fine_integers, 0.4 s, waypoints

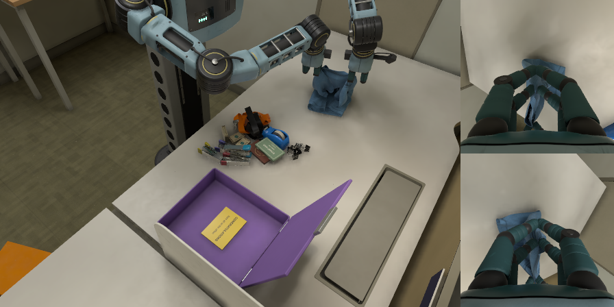R 379 215 897, -18 48 -86, -39 77 51, 0, tips 19 -4 131, 19 6 133, -19 9 132, -19 -7 132. L 517 269 905, -6 40 -91, 41 -83 -39, 0, tips 19 3 131, 19 -7 132, -19 -9 132, -19 7 130. Base. Camera 868 -633 1563, -47 44 -77, 69 73 0
37912,21483,89702,6657,-28912,-8172,0,1868,-375,13133,1857,591,13251,-1857,878,13240,-1857,-678,13180,51668,26852,90526,-26623,-5881,-380,0,1873,301,13120,1857,-657,13219,-1857,-934,13224,-1857,701,13032,0,0,0

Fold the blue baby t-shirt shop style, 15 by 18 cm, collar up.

39779,17317,85402,6253,-28281,-9816,0,1867,1549,12042,1857,-2588,11156,-1857,-2308,11242,-1857,2285,11295,53614,22278,86133,-25058,-5679,-57,0,1872,-1646,11933,1857,2298,11229,-1857,2227,11264,-1857,-2005,11399,-7,-10,-1
